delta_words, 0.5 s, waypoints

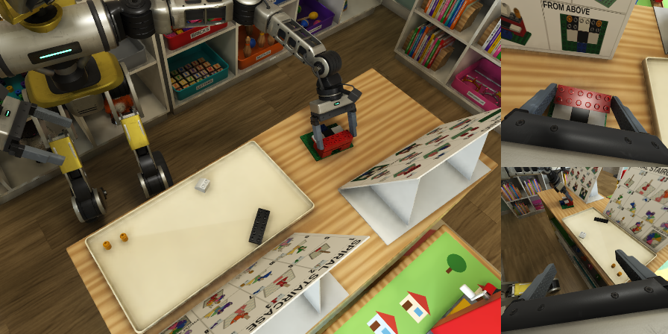R -376 664 496, 82 57 5, 19 -19 -96, 110. L 275 844 658, 25 82 -52, -90 0 -43, 99. Camera 902, 3 83 55, 100 -4 0

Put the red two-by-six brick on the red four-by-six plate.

R right 0 L up 13 tipaway 0 open 6
